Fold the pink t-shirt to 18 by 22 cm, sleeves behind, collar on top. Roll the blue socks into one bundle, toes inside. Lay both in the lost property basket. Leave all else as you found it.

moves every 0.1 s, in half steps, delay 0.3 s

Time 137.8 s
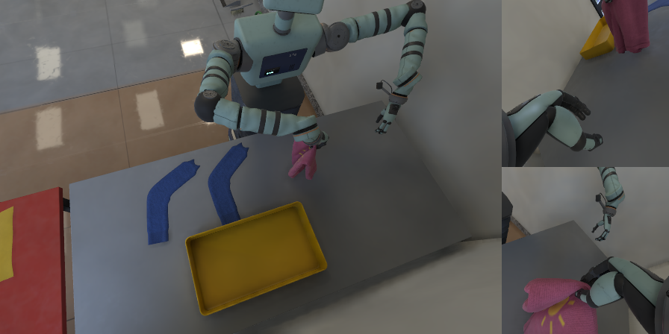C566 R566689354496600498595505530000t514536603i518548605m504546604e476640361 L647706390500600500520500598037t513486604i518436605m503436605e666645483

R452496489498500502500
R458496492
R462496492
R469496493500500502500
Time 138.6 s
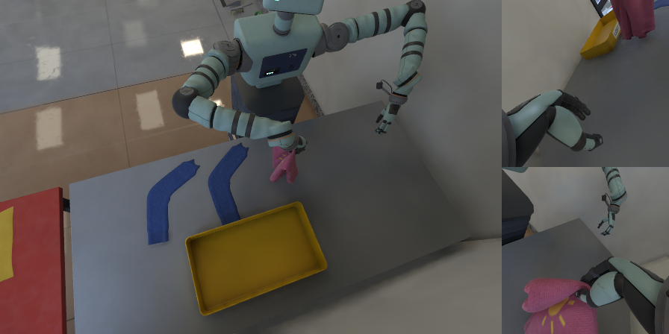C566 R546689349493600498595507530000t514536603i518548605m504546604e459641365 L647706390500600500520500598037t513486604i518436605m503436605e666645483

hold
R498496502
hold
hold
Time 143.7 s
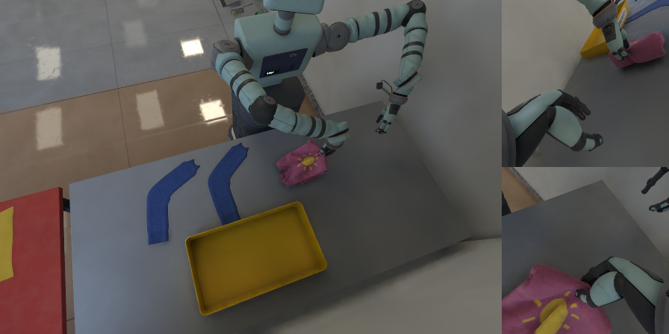C566 R589725365459590486586543527000t514536603i518547605m504546604e517651367 L647706390500600500520500598037t513486604i518436605m503436605e666645483

R522526511498500502500
R520524509498500502500
R518524509498500502500
R518524509498500502500
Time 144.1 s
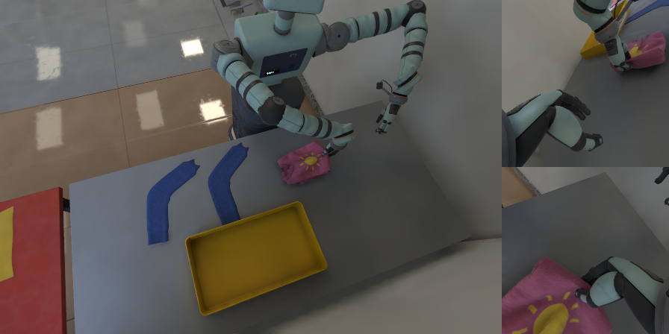C566 R595732368455588485584547526000t514536603i518547605m504546604e527658372 L647706390500600500520500598037t513486604i518436605m503436605e666645483

R518522509498500502500
R514520510498500502500
R507512507
hold
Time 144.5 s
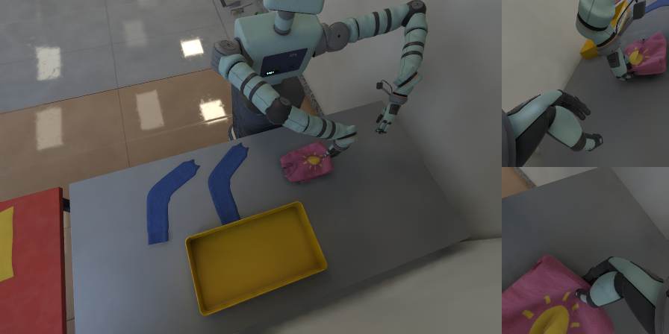C566 R599737369454587485583549526000t514536603i518547605m504546604e531663375 L647706390500600500520500598037t513486604i518436605m503436605e666645483

hold
hold
hold
hold
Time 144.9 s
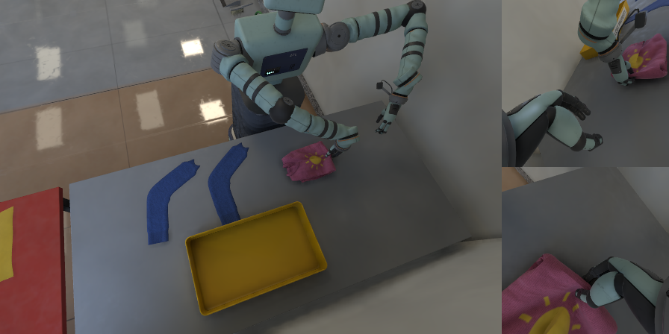C566 R601740370453587485583550526000t514536603i518547605m504546604e535666378 L647706390500600500520500598037t513486604i518436605m503436605e666645483

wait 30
R498504502501500496500
R498512502503500493500
R498512502503500491500
R500506502503500491500i499491497
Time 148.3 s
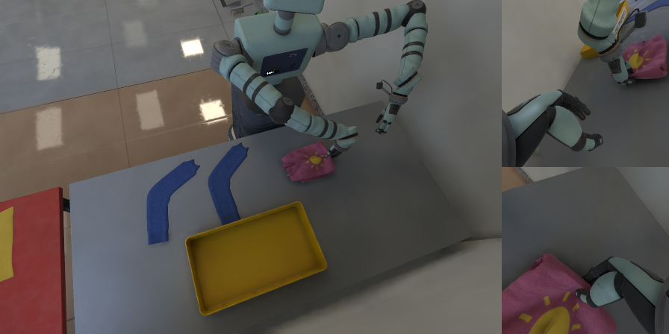C566 R601741370454587485583549526000t514536603i518547605m504546604e534667378 L647706390500600500520500598037t513486604i518436605m503436605e666645483

R500500502501500492500t500507497i499494498m500499499
R500498502501500494500t499498500i500499499m500502500
R501496504501500494500t499489502i500506501m500508501
R501496504501500494500t499492502i500504501m500505501
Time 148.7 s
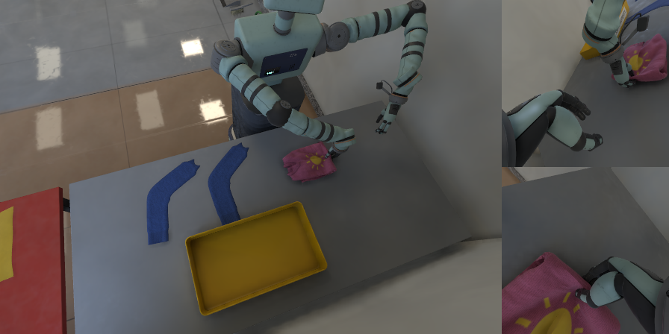C566 R602743370459590486586543527000t514536603i518548605m504546604e532668376 L647706390500600500520500598037t513486604i518436605m503436605e666645483

R500496502503500495500t500487501i500509501m500509501e500498500
R500494502503500495500t500496500i500502500m500502500e502500500
R503494504501500494500t500493500i500506500m500506500
R503494506501500494500t500499500i500501500m500501500
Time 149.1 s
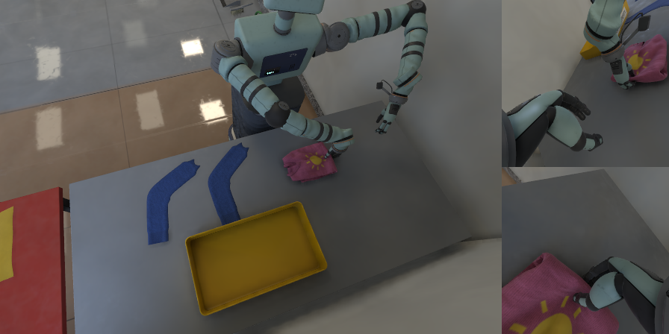C566 R603743370463592488588539527014t512526605i518553606m504553605e531668375 L647706390500600500520500598037t513486604i518436605m503436605e666645483

R503494504501500494500t500494500i500507500m500506500
R505492503501500494500t500490500i500510500m500510500
R507488505503500493500t500490500i500510500m500510500
R509484507504500489500
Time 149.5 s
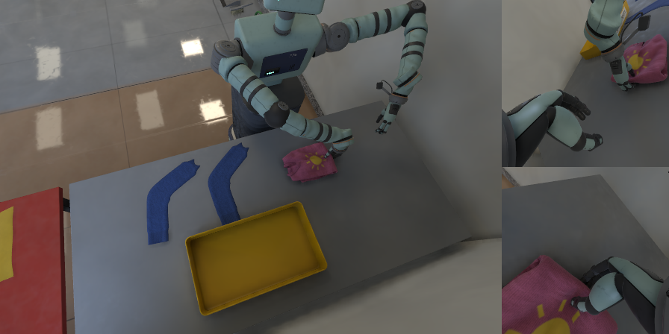C566 R604742371467594489589535528023t513521605i518557606m504557605e530667375 L647706390500600500520500598037t513486604i518436605m503436605e666645483

R511478506504500487500t500496500m500503500
R511472508504500489500
R507468509504500489500
R501466508502500488500
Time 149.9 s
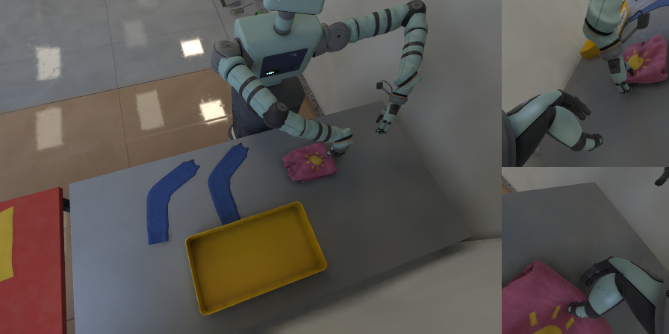C566 R607740372473596491592528529042t512512605i518567606m504567605e529667373 L647706390500600500520500598037t513486604i518436605m503436605e666645483

R493462505504502485500
R480456503505506483500
R466452503505506483500e444464468
R456452503505506483500
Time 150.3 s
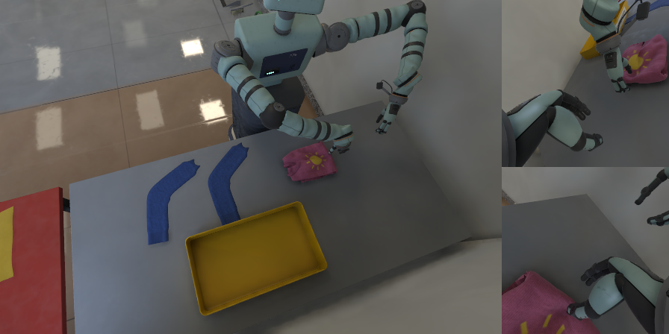C566 R608733373482598494594519529044t512511605i518567606m504567605e525664370 L647706390500600500520500598037t513486604i518436605m503436605e666645483

R450460502505506483500
R447470500505506483500
R447482500504506489500
R447492498504508497500
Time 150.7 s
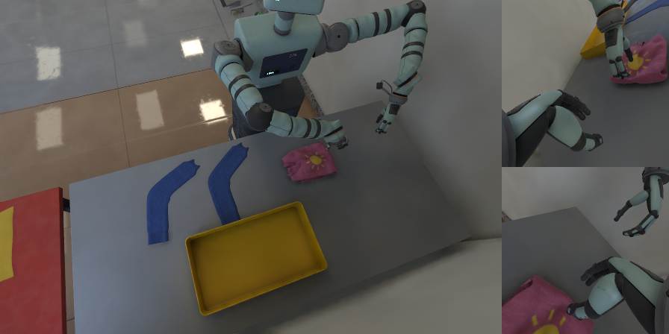C566 R600723374496600498597505524044t512511605i518567606m504567605e511655363 L647706390500600500520500598037t513486604i518436605m503436605e666645483

R445496496502508502500
R443496497500508502500t500501500m500499500e457476495
R439494495500508500500e455474497
R436494494500508500500
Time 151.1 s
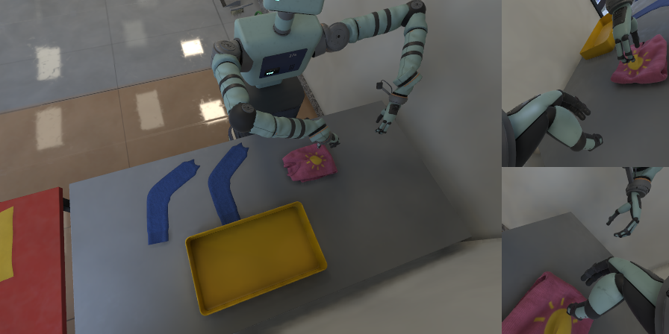C566 R589721373501600500598499519044t512511605i518567606m504567605e498652360 L647706390500600500520500598037t513486604i518436605m503436605e666645483

R432496492500508502500
R428496491500510502500i500499500
R425496489500510500500
R421498488500508500500t500501500
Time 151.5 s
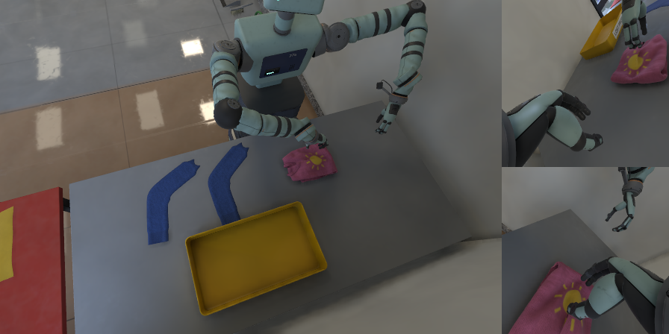C566 R578721372501600500599499513043t512512605i518567606m504567605e490647359 L647706390500600500520500598037t513486604i518436605m503436605e666645483

R417498488500508502500
R415496487500508502500i500499500
R413496485500508502500m500499500
R410498483500508500500t500501500
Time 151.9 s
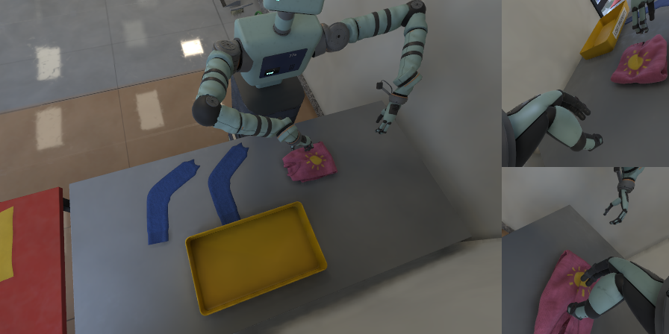C566 R559720368501600500600499506042t513512605i518566606m504567605e469644361 L647706390500600500520500598037t513486604i518436605m503436605e666645483

R406498482500508500500
R408498482500508502500
R442498491e454492527
hold
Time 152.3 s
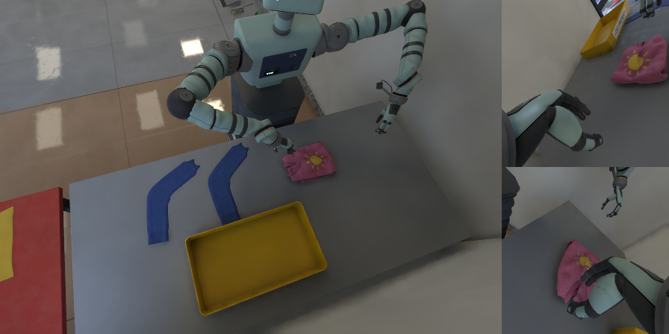C566 R539720364501600499600499499040t513513605i518565606m504566605e450644368 L647706390500600500520500598037t513486604i518436605m503436605e666645483

R500498500
hold
hold
hold
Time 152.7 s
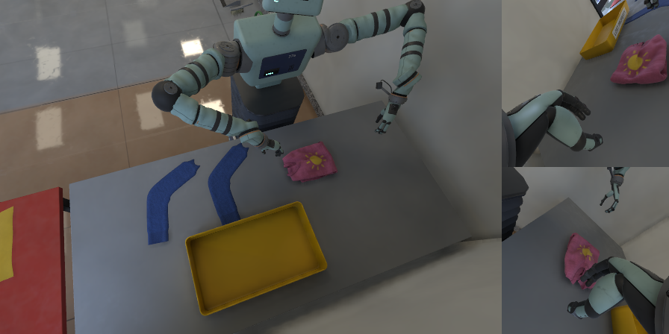C566 R532720363500600500600500497040t513513605i518565606m504566605e444643371 L647706390500600500520500598037t513486604i518436605m503436605e666646483

hold
hold
R500500502
hold
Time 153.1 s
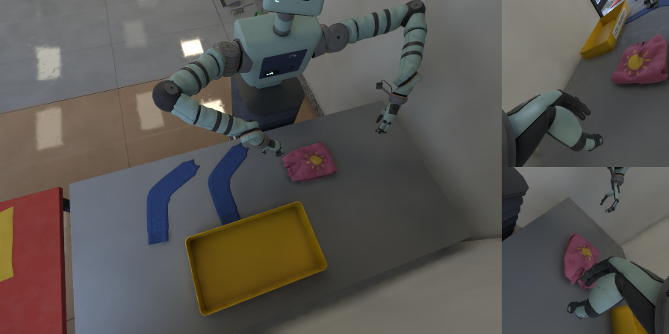C566 R532720363500600500600500497040t513513605i518565606m504566605e444643371 L647706390500600500520500598037t513486604i518436605m503436605e666645483

hold
hold
R509498503t500501500i500499500m500499500 L465498483500508500500t500499500m500501500
R517498505500498500500t500502500i500498500m500498500 L432500464500514500500
R521498505500496500500t500504499i500496499 L425502457500516500500t500495500i500503500m500502500e516544433
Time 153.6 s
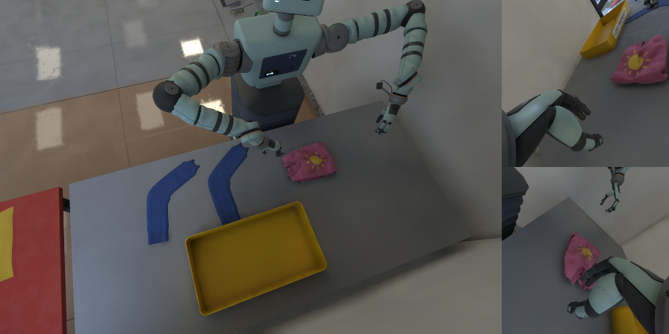C566 R532721363500600500600500497040t513513605i518565606m504566605e444643371 L647706390500600500520500598037t513486604i518436605m503436605e666645483

R521498505500496498500t500502500i500498500m500498500 L425502459500516500500t500498500i500502500m500502500e509536430
R517498507500496498500t500503500i500497500 L425502461498516500500t500495500i500503500e503536427
R515500508t500506499i500495499m500497499 L428504465498516500500t500499500i500501500m500502500e499542427
R517500507500498500500t500501500i500498500m500499500 L432504464500516500500t500497500i500503500e495538428
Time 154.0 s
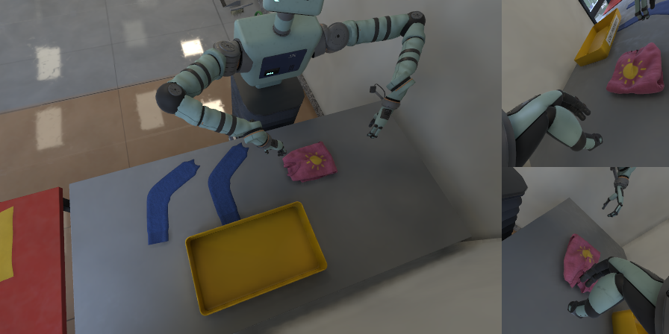C566 R536721363500600500600500499035t513516604i518563605m504564605e448643369 L634706383500600501530499595033t513483604i518438605m503437605e669654470

R519500507500496500500t500505499i500496499m500497499 L434506464500516500500t499500500i500501500m500502500
R517498505t500499500i500502500m500499500 L436506465498516500500
R515500506500498500500i500501500m500498500 L437506469498516500500i500501500m500501500
R515500506500496500500t500501500i500499500m500500501 L439506471498516500500t500499500m500501500
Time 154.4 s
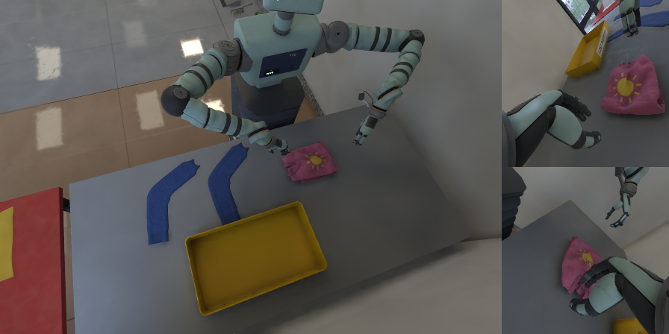C566 R539721365500600500600500501029t513519604i518559605m504562605e451643367 L620708375500600501540499592029t513481604i518440605m503439605e669660458

R515502506t500500501i500499501m500499501 L441508471500516500500t501500500
R515502506500498498500t500502500i500499500m500499500 L445510472500516500500t501495499i500503499m500502499
R515502506500496498500t500507499i500496499m500497499 L445510474498516500500t500498500i500501500m500502500
R513502506500496500500t500501500i500498500m500499500 L448510476498516500500t500496500i500503500m500501500
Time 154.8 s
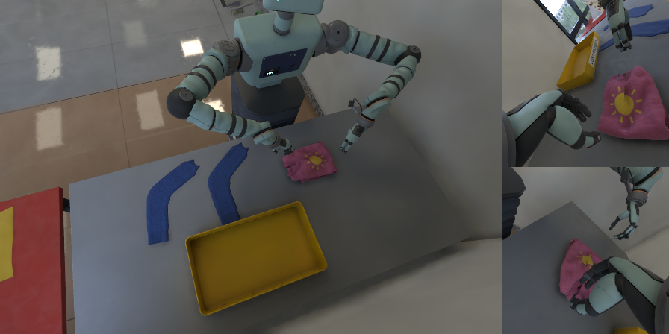C566 R544722365500600500600500504028t513520604i518559605m504561605e456644365 L605710367500600500552500585027t512481604i518441605m503440605e664667441

R513502506t500505499i500496499m500498499 L452512477500516500500t500500501i500501500m500501500
R513502506500496500500t500498500i500502500m500500501 L454512479500516500500t500497500i500502500
R511504504t500504500i500498500m500498500 L454512479498516500500t500492498i500505499m500503499
R511504504498498500500t500499501i500501501 L455512481498516500500t500499499i500499500m500500501
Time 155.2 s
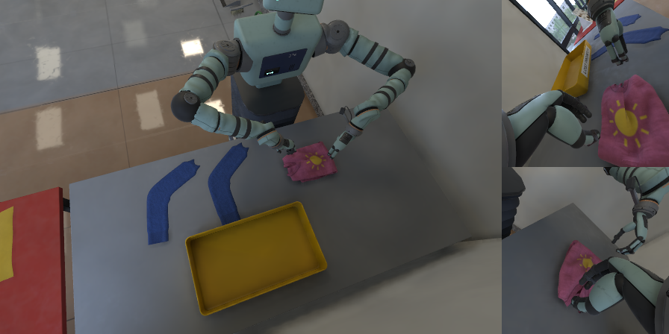C566 R547723366500600500600500506022t513523604i518556605m504559605e460645363 L593713360500600501562499578022t513478604i518443605m503442605e658671430

R511504504498496500500t500501500m500499499 L457514482498516500500t500496499i500502500m500501500
R509504507t500506499i500496499m500497499 L461514484500516500500t500503501i500499501m500501501
R509504507500496500500t500499500i500499500m499500500 L463514485500516500500t500500501i500501500m500501500
R509504505t500503499i500497499m500499500 L465514485498516500500t500494498i500505498m500503499
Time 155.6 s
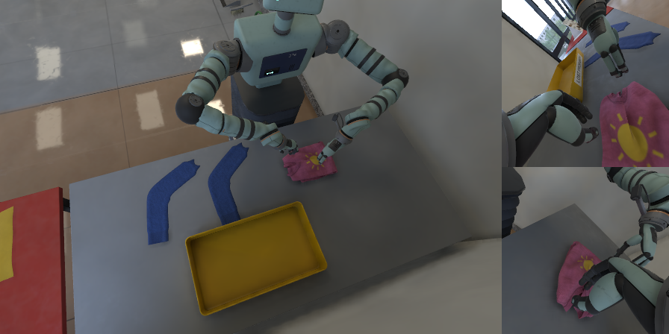C566 R550724366500600500600500509020t513524604i518556605m504557605e463646362 L583717355501600500572499570016t513474603i518446605m503443605e651675422

R509506505500498498500t500498501i500500501m500499501 L468514487498516502500t500501500i500501500m500501500
R509506505500496498500m500500501 L470514488500516502500t500497499i500503499m500502499
R507506505500496500500t500504499i500497499m500499499 L472516490500516500500t500503501i500498501m500501500
R507506505t500501500i500498500m500497500 L474516492498516500500t500499500i499500500
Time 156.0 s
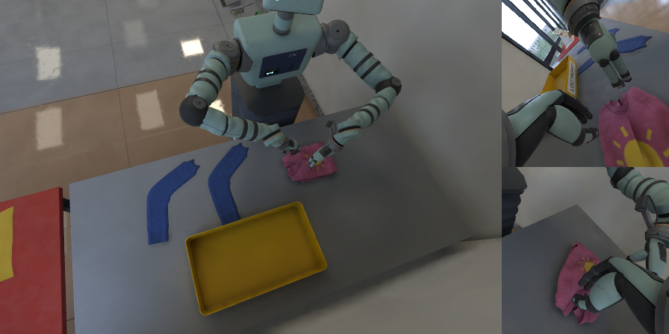C566 R552726367500600500599500511017t513526604i518554605m503556605e464647362 L576720352501600500579499561015t513474604i518447605m504444605e646678417

R507506505500498500500t500504499i500496499m500498499 L475516494498514500500t501492498i500504499m500503499
R507508505t500499501i500500501m500499501 L477516495500510500500t500501501i500500501m500501501
R505512505t500501500i500499500 L479518495t500498500i500502500m500501500
R505518505t500506499i500496499m500498500 L479522497t500493498i500505499m500503500
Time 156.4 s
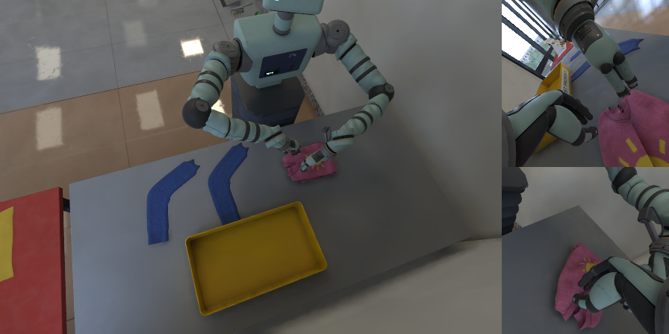C566 R554728367500600500599500514013t513528604i518552605m503554605e467649361 L569725349500600500587500550013t513473604i517448605m504446605e639683412

R505522505t500499500i500501500m500498500 L482524499t500503501i500499500m500501500
R503522506m500499500 L488524500
R503524504 L490526500m500499501
R500526502 L494528501
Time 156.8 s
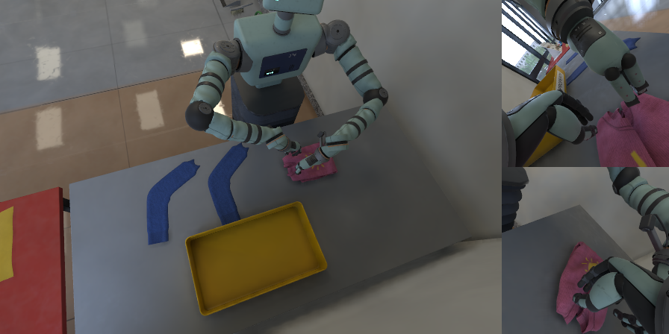C566 R555732368500600500599500514008t513530604i518549605m503553605e469652360 L565730348500600501588500547004t513467603i517452604m504449605e635686410

R501526504 L500530500m500499500
R501526504 L502530500
R500526502 L500528502
R499522504 L500522502
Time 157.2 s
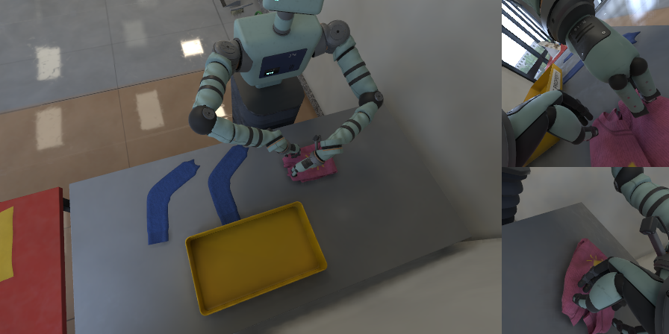C566 R555737368500600500599500514012t513527604i518552605m503552605e470655359 L563736347500600501588500547012t513473605i518448605m504448605e633689410

R501514504 L500514502
L500506502
hold
hold
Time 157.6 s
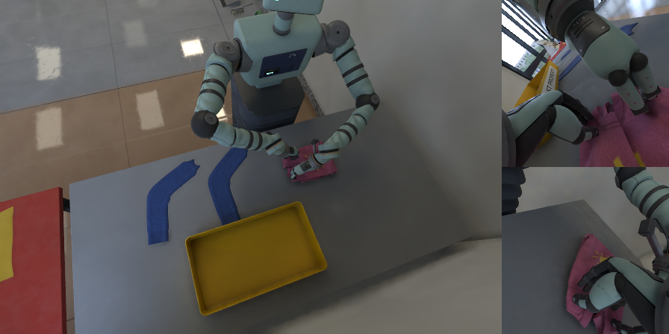C566 R555743368500600500599500514013t513527604i518552605m503552605e471661359 L563743347500600500588500547013t513473605i518448605m504448605e631693411

R499498504 L500498500
hold
R499498506 L502496500
R499498508 L504496497
R500498510 L504496497
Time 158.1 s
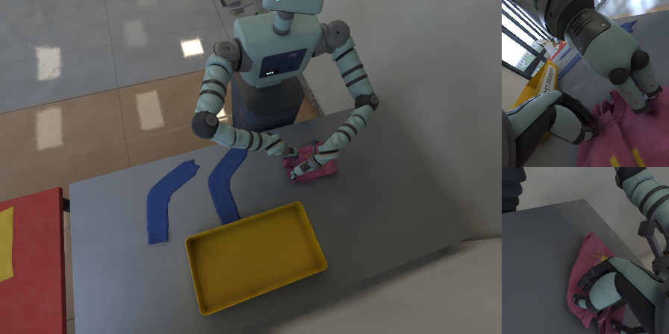C566 R555744368500600500599500514013t513527604i518552605m503552605e471661359 L563744346500600500588500547013t513473605i518448605m504448605e631693411

R500498512 L503496495t499500499
R500498512 L505498495
R500496512 L505498493
R500496514 L505496493t500501500
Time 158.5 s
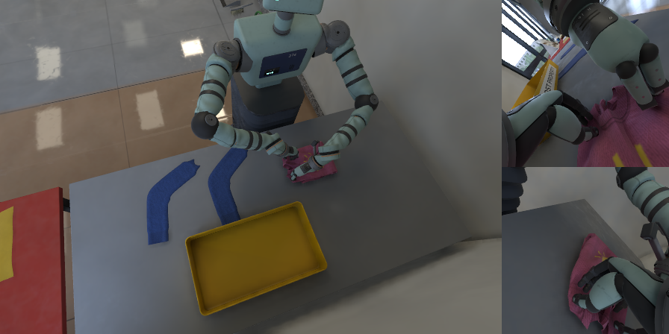C566 R555744369500600500599500514013t513527604i518552605m503552605e470661359 L564744345500600500588500547013t513473605i518448605m504448605e631693411

R498498514 L507496493
R498498514 L507496493t501496499i500502499m500501499
R500498512 Lt501492498i500505498m500503499
hold
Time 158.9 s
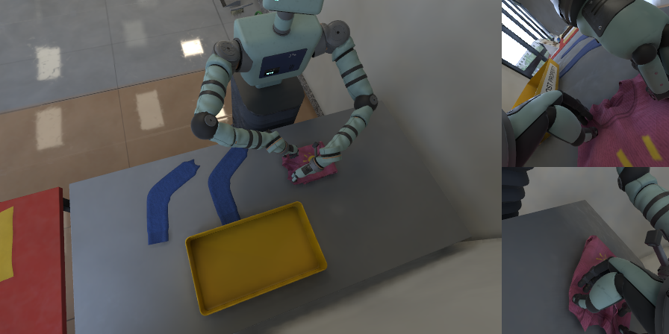C566 R555744372500600500599500514013t513527604i518552605m503552605e470662359 L565744344500600500588500547013t513473604i518448605m504448605e630693410

L500498502t500494498i500504499
Lt500497499
Lt500499500
Lt500502501i500499501
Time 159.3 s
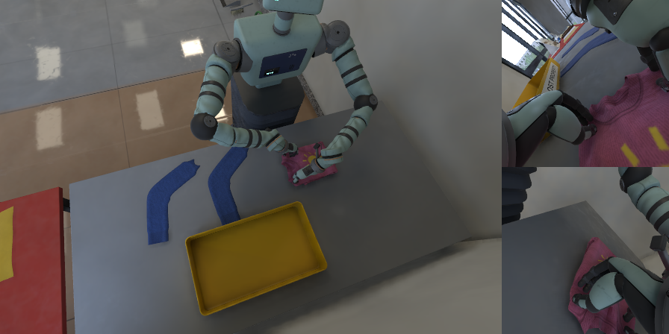C566 R555744373500600500599500514013t513527604i518552605m503552605e470663359 L566744343500600500588500547003t514467602i518452603m504450604e630693410

L502496502t500503501i500498501
R503498504 L502498502t499504502m500500501
Li500498501
Lt500503501m500499501
hold
Lm500501500
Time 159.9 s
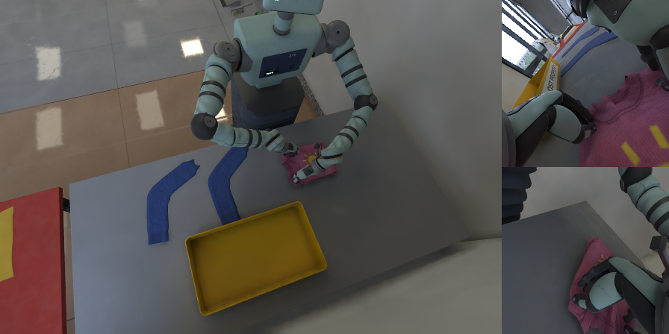C566 R555744373500600500599500514013t513527604i518552605m503552605e470663359 L566744342500600500588500547004t513468603i518452604m504450605e630693410

Lm500501500
L503496504
R505496505 L509496505t500501501
R511496508 L513496504
R514498510 L513496506
R513498508 L513498506
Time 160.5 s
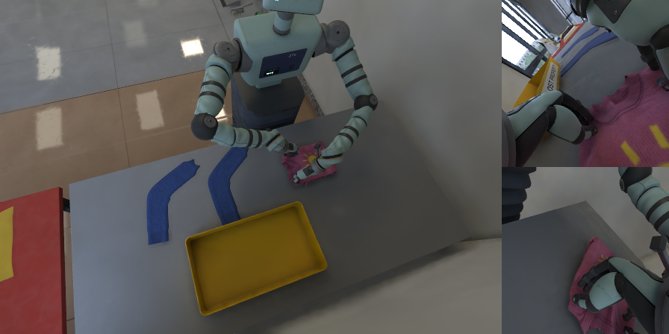C566 R556744373500600500599500514013t513527604i518552605m503552605e470663359 L567744343500600500588500547007t513470604i518451605m504451605e630693411

R511496508 L511498504
R509496509 L511496504
R507496507 L509494505
R507496507 L509496505
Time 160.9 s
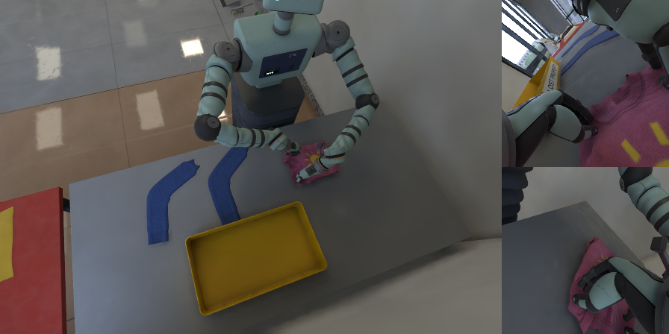C566 R559744375500600500599500514013t513527604i518552605m503552605e473664358 L570744343500600500588500547007t513471604i518451605m504451605e632693412

R507496507 L507496505t500503500i500497500m500497500
R505496505 L505494503
R503496504 L502494502
R501492504 L502492502
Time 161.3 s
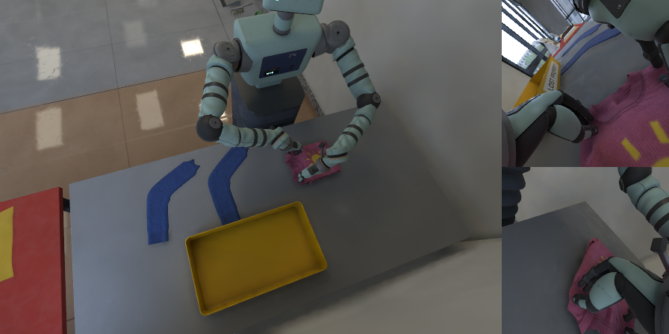C566 R560743376500600500599500514013t513527604i518552605m503552605e474665358 L572743344500600500588500547008t513471604i518450605m504451605e634693413

R501484504 L500484502
R500472502 L499472504
R500460502 L501460504
R499454504 L500454502
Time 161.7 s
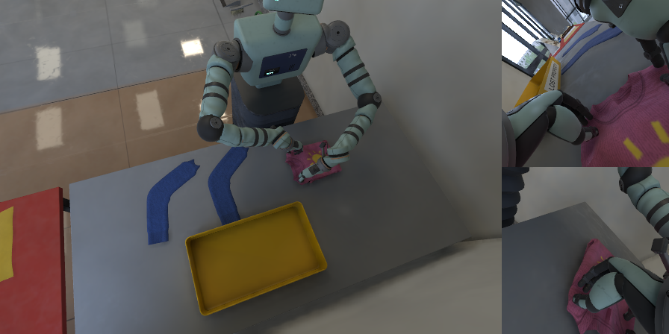C566 R561742376500600500599500514013t513527604i518552605m503552605e474664358 L572742344500600500588500547013t513473604i518448605m504448605e634692413

R499454504 L498454502
R498458502 L501460504500498500500
R498464500500504500500e496470503 L503464504500492500500
R494470499500508500500e497476505 L507470505500486500500
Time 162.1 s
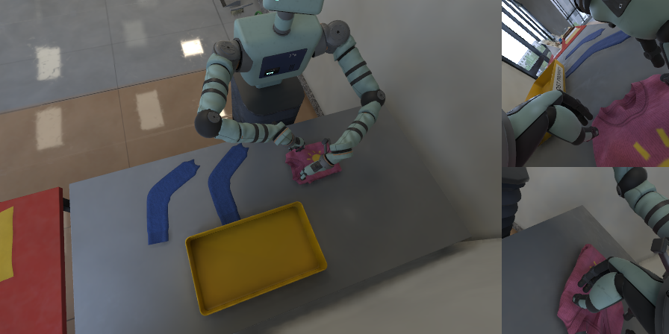C566 R561733376500600500599500514013t513527604i518552605m503552605e473656358 L572733344500600500588500547013t513473604i518448605m504448605e636687412

R490474500500510500500 L514472510500486500500
R486474498500510500500 L520472513500486500500
R479474495500510500500 L525474516500484500500
R474474492500510500500 L531474519500484500500
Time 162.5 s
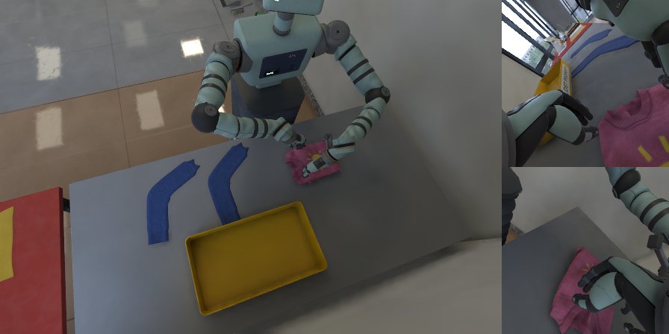C566 R560727375500600500599500510013t513527604i518552605m503552605e472652359 L573727344500600500584500554013t513473604i518448605m504448605e638684412

R472476490500510500500 L536476523500486500500
R468476489500510500500 L542476526500486500500
R464476487500510502500 L547476529500484500500
R459478486500510502500 L552478533500484500500
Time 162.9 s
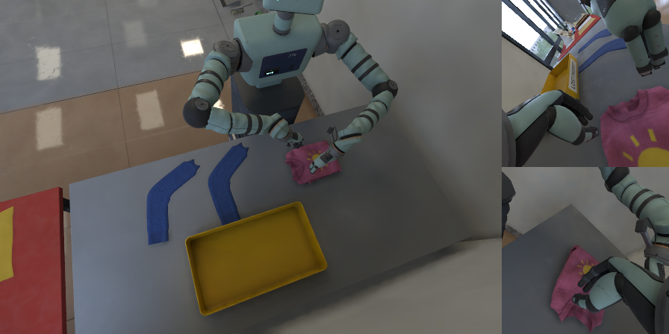C566 R554721373501600500600499501013t513527604i518552605m503552605e465647361 L581722348500600500577500564013t513473604i518448605m504448605e646679418

R455480485500510500500 L558480534502486500500
R453482483500510500500 L560482535502486500500
R449484482500510500500 L565482539500486500500
R446486480500510500500 L569484542500484500500
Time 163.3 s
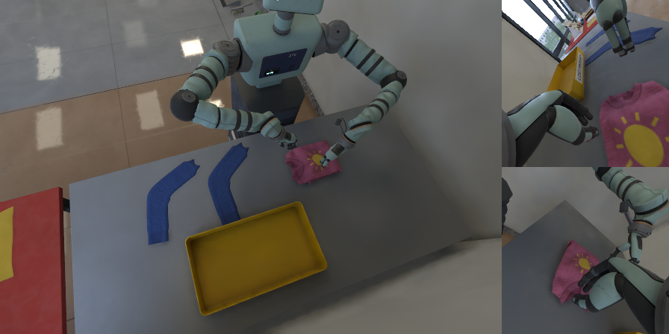C566 R545717369500600500600500494013t513527604i518552605m503552605e455644366 L592717355500600500569500573013t513473604i518448605m504448605e655675428

R442488479500510502500 L573486543502484500500
R440488477500510502500 L578488545502486500500
R437490475500510500500 L580490546500486500500
R444492478498510500500 L571492542500488500500
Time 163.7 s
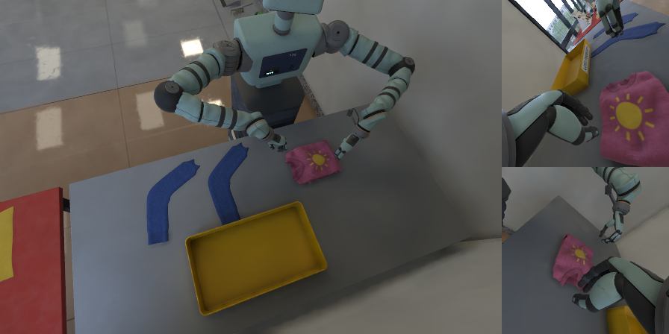C566 R533714364500600500599500486013t513527604i518552605m503552605e443642373 L608714364500600500560500580013t513473604i518448605m504448605e664670442

R468496489 L540496524502492498500
R491498497
hold
R500498500
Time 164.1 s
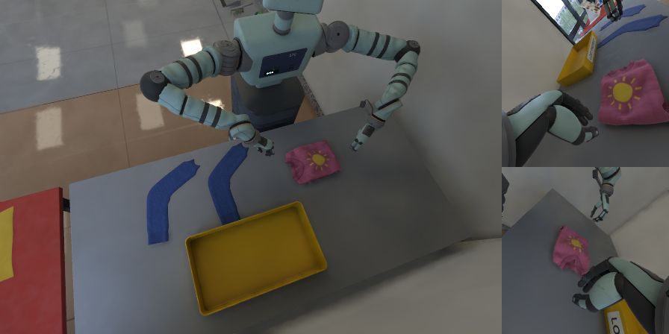C566 R523713360501600499598499480013t513527604i518552605m503552605e433642380 L622713372500600500552500585013t513473604i518448605m504448605e668666456

L498496502
hold
R499496504
R498496502 L498496502
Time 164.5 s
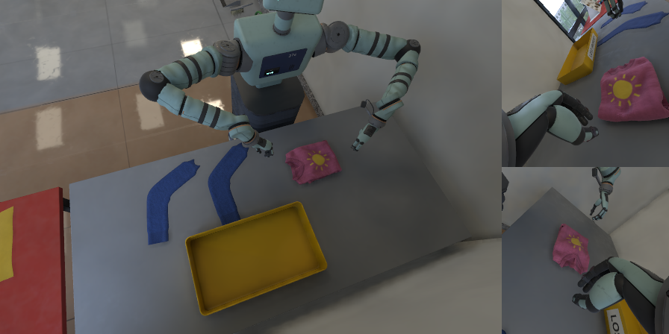C566 R523713360500600500598500480013t513527604i518552605m503552605e434642380 L622713371501600500552499585013t513473604i518448605m504448605e668665455

hold
hold
hold
R543498516501494504500t500498500i500501500m500501500 L496498499497508505500t500502500i500499500m500498500
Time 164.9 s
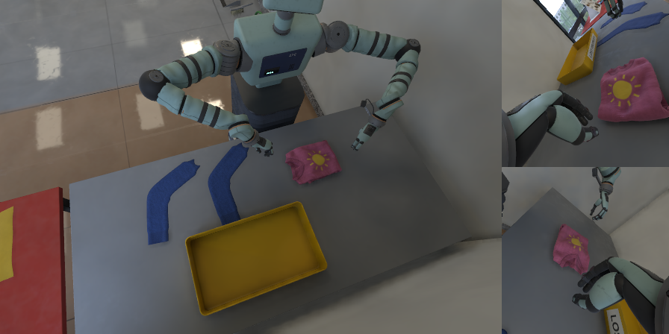C566 R522713360500600500598500480013t513527604i518552605m503552605e433641380 L622713371501600500552499585013t513473604i518448605m504448605e668665455

R583498528501490508500t500497500i500503500m500503500e586490438 L493502495493514509500t500503500i500497500m500497500
R600500529499490508500e606484437 L497506492493514509500
R598502529499488508500t500497500i500503500m500503500 L499506492493514509500t500503500i500497500m500497500
R592502530499488506500 L497506492493516509500e499512496
R585500529499488506500t500497500i500503500m500502500 L493504495493516507500t500503500i500498500m500497500e497514492
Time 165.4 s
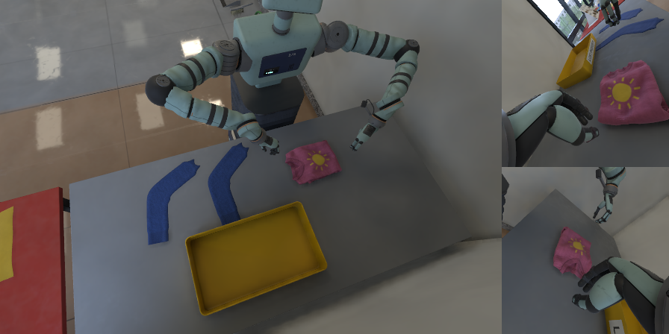C566 R531713363497600500599503484015t513526604i518553605m503553605e442640373 L620713371497600498557503582015t513475604i518447605m503447605e668667455

R582502530499488506500i500502500m500502500 L491504495493516507500t500502500m500498500
R579504528497488507500t500497501i500503500m500503500 L491508495493516509500t500503500i500497500m500498500
R577506525499490506500 L495510495493514509500t500502500
R572508523499490508500t500497500i500502500m500503500 L495510495493514507500t500503500i500497500m500498500
